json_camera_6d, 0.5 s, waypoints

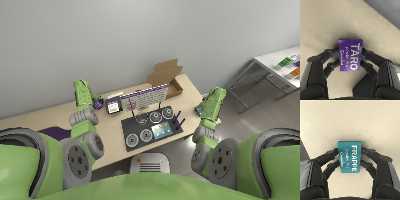R 429 95 850, 0 54 84, -97 21 -14, 50, tips 18 -33 146, 18 33 146, -18 32 146, -18 -33 146. L -463 41 886, 0 54 84, 68 -62 40, 50, tips 18 33 146, 18 -33 146, -18 -33 146, -18 33 146. Base. Head 0 57. Camera 781, 0 -54 -84
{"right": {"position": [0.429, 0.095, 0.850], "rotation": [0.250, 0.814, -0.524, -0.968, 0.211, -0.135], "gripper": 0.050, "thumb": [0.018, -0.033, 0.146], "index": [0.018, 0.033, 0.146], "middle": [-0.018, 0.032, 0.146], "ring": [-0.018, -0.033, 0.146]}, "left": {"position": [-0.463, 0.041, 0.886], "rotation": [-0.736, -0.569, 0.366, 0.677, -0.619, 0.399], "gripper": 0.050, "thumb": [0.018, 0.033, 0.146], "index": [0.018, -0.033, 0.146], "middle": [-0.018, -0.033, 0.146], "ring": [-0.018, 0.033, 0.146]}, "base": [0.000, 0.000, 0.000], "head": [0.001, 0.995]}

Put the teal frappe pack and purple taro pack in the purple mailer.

{"right": {"position": [0.430, 0.078, 0.822], "rotation": [0.250, 0.814, -0.524, -0.968, 0.211, -0.135], "gripper": 0.035, "thumb": [0.018, -0.026, 0.145], "index": [0.018, 0.020, 0.144], "middle": [-0.018, 0.021, 0.144], "ring": [-0.018, -0.020, 0.144]}, "left": {"position": [-0.463, 0.024, 0.858], "rotation": [-0.736, -0.569, 0.366, 0.677, -0.618, 0.400], "gripper": 0.035, "thumb": [0.018, 0.025, 0.144], "index": [0.018, -0.021, 0.144], "middle": [-0.018, -0.021, 0.144], "ring": [-0.018, 0.020, 0.144]}, "base": [0.000, 0.000, 0.000], "head": [0.002, 0.995]}
